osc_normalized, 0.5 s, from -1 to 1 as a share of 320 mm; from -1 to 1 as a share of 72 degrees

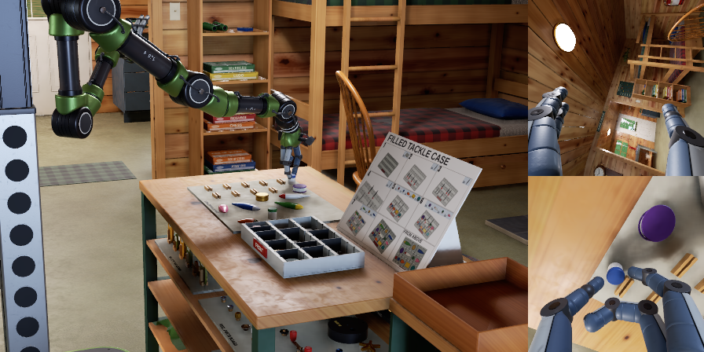R 739 1 46, -2 -3 -100, -79 -62 3, 10, tips 0 -25 146, 12 24 146, -12 -22 97. L 410 588 432, 64 71 29, 19 22 -96, 126, tips 0 75 145, 12 -74 147, -12 -74 147. Base. Camera -250 -2331 718, 35 90 -26, 93 -36 1

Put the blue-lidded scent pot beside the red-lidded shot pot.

[0.000, 0.000, 0.000, 0.000, 0.000, 0.000, 0.94, 0.000, 0.016, 0.000, 0.000, -0.008, 0.003, 0.000, 0.000, 0.000, 0.000, 0.000, 0.000, 0.000, 0.000, 0.000, -1.00, 0.000, 0.000, 0.000, 0.000, 0.000, 0.000, 0.000, 0.000, 0.000, 0.000, 0.000, 0.000]
